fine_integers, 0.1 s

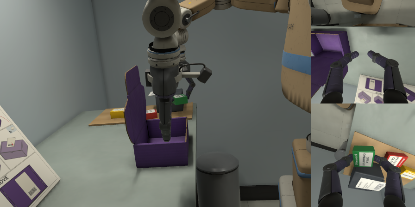R 475 -275 85, 7 -12 -99, 87 50 0, 45, tips 0 -30 146, 0 31 147. L 362 255 143, 13 -21 -97, -21 95 -24, 21, tips 0 19 146, 0 -19 146. Base. Camera 175 809 344, 34 -91 -24, -94 -32 -11
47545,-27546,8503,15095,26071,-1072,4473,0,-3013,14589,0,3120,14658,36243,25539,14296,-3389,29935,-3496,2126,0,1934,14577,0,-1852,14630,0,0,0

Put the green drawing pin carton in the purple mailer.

47443,-27301,10585,15090,26077,-1089,3024,0,-2048,14353,0,1518,14263,36272,25537,14288,-3390,29933,-3495,2131,0,1943,14578,0,-1835,14647,4,4,0
